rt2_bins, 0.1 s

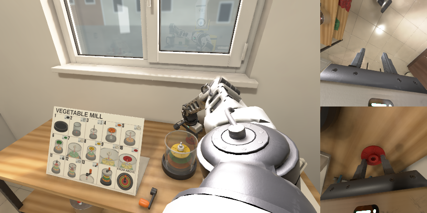R 225 -738 811, -10 -20 -97, 89 -46 0, 41. L 350 251 1138, 0 0 -100, -50 87 0, 49. Base. Head -62 29. Camera 82 -80 1375, 41 -77 -49, -88 -47 0

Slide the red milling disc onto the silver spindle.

0 128 128 128 128 128 128 252 128 128 128 128 128 128 142 128 128 128 128 128
